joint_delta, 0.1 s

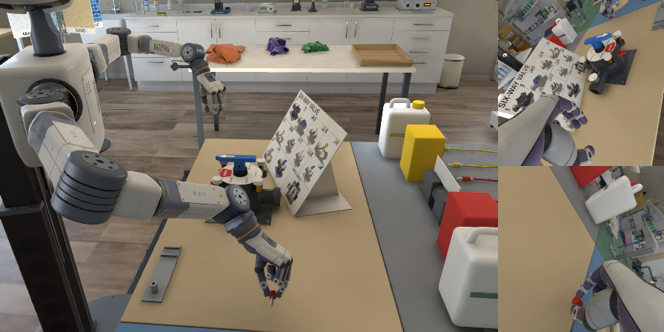R joints 87 69 -118 102 33 -63 71, 524 -488 873, -12 -37 -92, 94 -33 0, 4, tips 15 33 124, 16 60 125, 7 45 64, -10 41 57, -22 41 52. L joints 99 77 -103 113 105 -51 -26, 482 291 1023, 0 0 -100, -57 82 0, 35, tips 15 -22 124, 23 -71 125, 7 -72 125, -10 -40 66, -21 -40 59. Torso joints 735. Base. Camera 358 -1137 1552, 16 87 -47, 98 -19 -2

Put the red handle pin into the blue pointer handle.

R526542504571482561384496t501507498i501493498m500500500r500500500l501499500 L501500500500500499500500t500500500i500499501r500500500l500500500 B500500500
